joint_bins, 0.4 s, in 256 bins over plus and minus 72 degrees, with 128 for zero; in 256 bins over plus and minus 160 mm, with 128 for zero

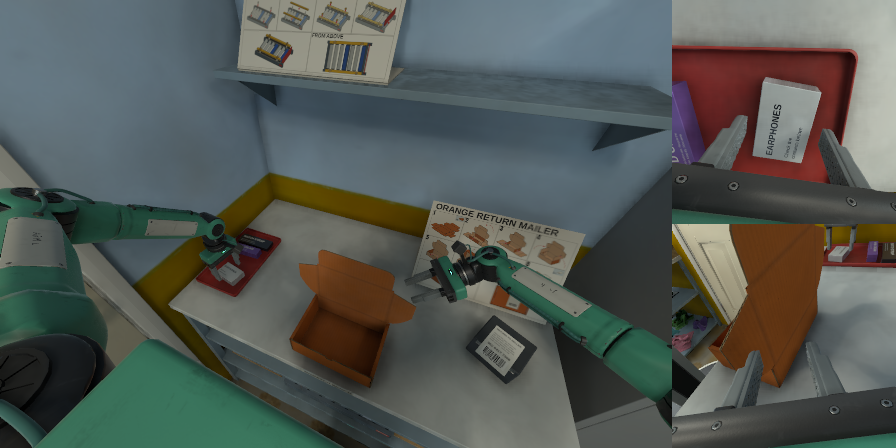R joints 63 25 -85 69 -42 71 -96, 576 7 178, -46 79 -41, 87 50 -2, 45. L joints 80 72 -121 77 96 -50 87, 497 624 43, 0 0 -100, -99 14 0, 74. Torso joints 747. Base. Camera 133 37 766, 68 30 -66, 41 -91 0

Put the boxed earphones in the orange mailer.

128 128 128 128 128 128 128 105 125 124 125 124 132 133 126 172 129 128 128 128
